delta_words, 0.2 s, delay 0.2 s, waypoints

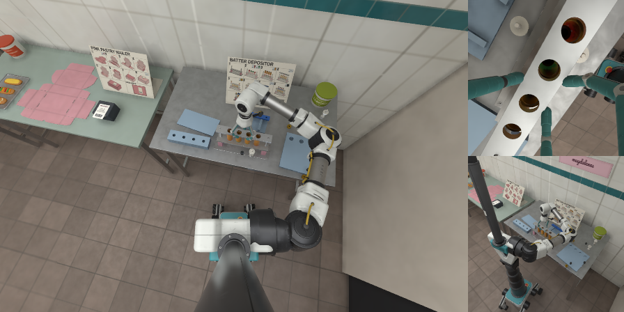R 50 919 482, 0 100 -1, -21 -1 -98, 54, tips 0 -40 199, 25 16 199, -26 16 198. Base. Head 0 69. Camera 1095, 0 93 36, 100 0 0

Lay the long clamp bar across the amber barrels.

R left 2 down 1 away 2 tipaway 0 close 15t500518497i494490497m508490497 B499500499
